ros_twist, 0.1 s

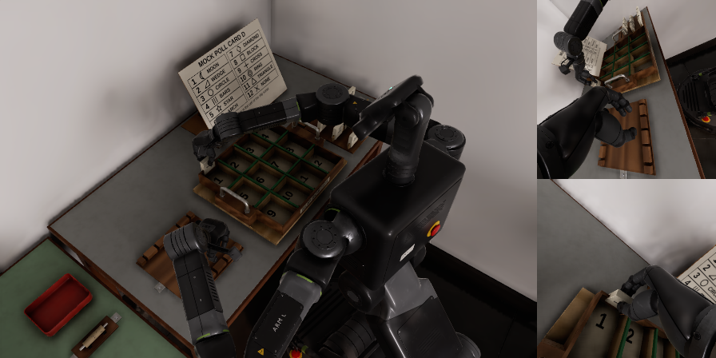R 590 149 86, -1 -1 -100, 98 22 -1, 10, tips 16 33 125, 24 58 126, 7 58 125, -10 43 56, -22 41 51. L 256 348 165, 0 0 -100, -54 84 0, 30, tips 15 -25 124, 24 -70 125, 7 -69 125, -10 -41 66, -22 -39 60. Base. Camera -261 634 1150, 48 -42 -77, -66 -75 1

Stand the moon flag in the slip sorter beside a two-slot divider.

right_twist: {linear: {x: -0.002, y: 0.002, z: -0.007}, angular: {x: 0.00, y: 0.00, z: 0.00}}
right_gripper: {position: 0.000}
right_thumb: {thumb_x: 0.000, thumb_y: 0.000, thumb_z: 0.000}
right_index: {index_x: 0.000, index_y: 0.000, index_z: 0.000}
right_middle: {middle_x: 0.000, middle_y: 0.000, middle_z: 0.000}
right_ring: {ring_x: 0.000, ring_y: 0.000, ring_z: 0.000}
right_little: {little_x: 0.000, little_y: 0.000, little_z: 0.000}
left_twist: {linear: {x: 0.000, y: 0.000, z: 0.000}, angular: {x: 0.00, y: 0.00, z: 0.00}}
left_gripper: {position: 0.030}
left_thumb: {thumb_x: 0.000, thumb_y: 0.000, thumb_z: 0.000}
left_index: {index_x: 0.000, index_y: 0.000, index_z: 0.000}
left_middle: {middle_x: 0.000, middle_y: 0.000, middle_z: 0.000}
left_ring: {ring_x: 0.000, ring_y: 0.000, ring_z: 0.000}
left_little: {little_x: 0.000, little_y: 0.000, little_z: 0.000}
cmd_vel: {linear: {x: 0.000, y: 0.000}, angular: {z: 0.00}}
